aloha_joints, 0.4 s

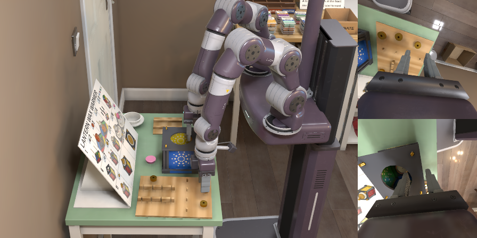R joints -43 28 24 101 0 28 -41, 333 68 121, -1 -1 -100, -100 10 0, 42. L joints 24 16 37 111 0 16 -23, 337 311 105, 0 0 -100, -2 100 0, 37. Torso joints 754. Base. Camera 552 1551 1213, -9 -82 -56, -100 9 1
[0.415, 0.276, 0.646, 1.932, 0.004, 0.287, -0.403, 0.39, -0.757, 0.482, 0.420, 1.763, -0.002, 0.483, -0.714, 0.45, 0.754, 0.000, 0.000, 0.000]

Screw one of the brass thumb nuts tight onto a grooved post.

[0.340, 0.266, 0.666, 1.958, 0.009, 0.253, -0.163, 0.39, -0.732, 0.428, 0.395, 1.782, -0.002, 0.543, -0.765, 0.88, 0.754, 0.000, 0.000, 0.000]
